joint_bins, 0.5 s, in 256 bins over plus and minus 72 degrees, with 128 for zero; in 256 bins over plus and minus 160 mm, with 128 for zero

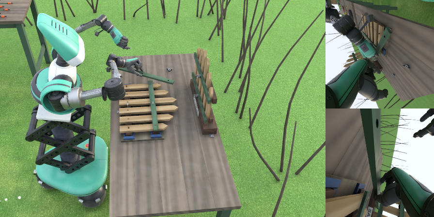R joints 115 6 -99 107 37 -78 30, 511 133 106, 71 -35 -61, 44 90 0, 13, tips 15 27 124, 16 67 126, 7 44 64, -10 41 57, -22 41 51. L joints -24 69 69 138 97 -70 -76, 432 328 198, 79 24 -57, -12 96 25, 33, tips 15 -14 124, 15 -79 125, 7 -43 74, -10 -40 66, -21 -39 59. Torso joints 174. Base. Camera 452 -1496 1405, 9 70 -70, 99 -10 2

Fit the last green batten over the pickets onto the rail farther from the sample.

129 130 129 139 136 90 151 0 128 128 128 128 127 127 128 128 128 127 129 127 128 128 128 128 128 128 128 128 128 128 87 128 128 128 128 128 128 128 128 128 128 128 128 128 128 128 128 128 128 128
